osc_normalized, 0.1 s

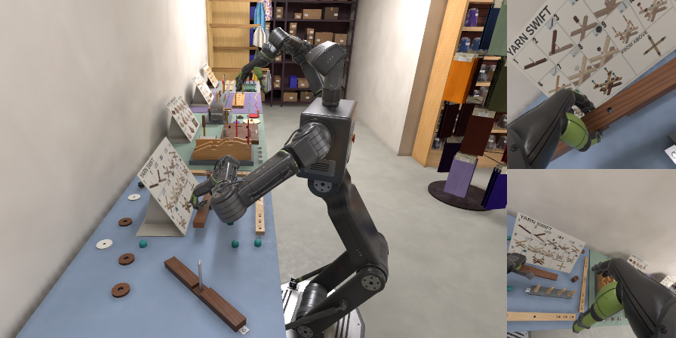R 355 -69 512, 0 0 -100, 100 0 0, 96, tips 15 -12 123, 21 106 124, 4 106 125, -13 107 122, -28 104 102. L 452 189 81, 0 -1 -100, -95 -30 0, 34, tips 15 -22 124, 23 -71 126, 6 -71 125, -10 -39 82, -21 -44 77. Base. Camera -125 1183 772, 32 -85 -42, -94 -35 1

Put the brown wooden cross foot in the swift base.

[-0.001, 0.004, 0.000, 0.000, 0.000, 0.000, -1.00, 0.000, 0.000, 0.000, 0.000, 0.000, 0.000, 0.000, 0.000, 0.000, 0.000, 0.000, 0.000, 0.000, 0.000, 0.000, 0.007, 0.155, 0.029, -0.004, 0.000, -0.069, 0.60, 0.000, 0.000, 0.000, 0.000, 0.000, 0.000, 0.000, 0.000, 0.000, 0.000, 0.000, 0.000, 0.000, 0.000, 0.000, 0.000, 0.000, 0.000]
